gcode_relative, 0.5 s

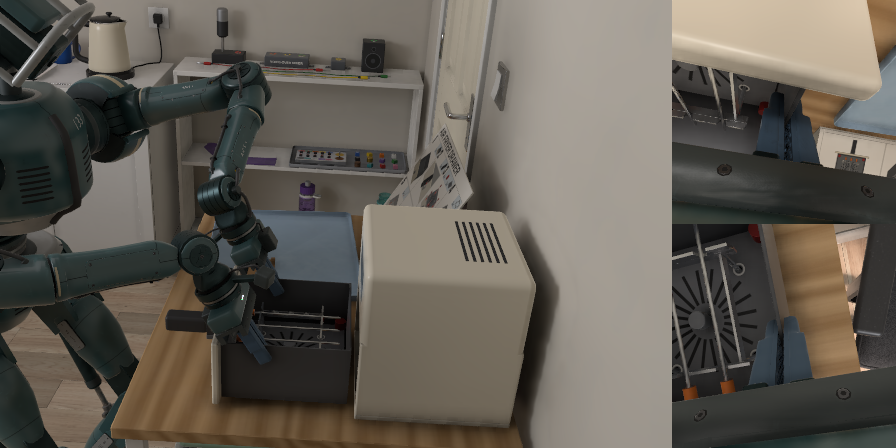R 614 -89 881, 46 21 -86, 41 -91 0, 3. L 532 101 880, 45 21 -87, -41 91 0, 3. Base. Camera 1090 -911 1587, -36 82 -44, 90 43 5

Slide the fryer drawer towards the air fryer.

T1 G91 G1 X4.5 Y1.1 Z1.2 A0.0 B0.0 C0.0 S0.0
T2 G91 G1 X5.5 Y1.5 Z2.5 A0.0 B0.0 C0.0 S0.5
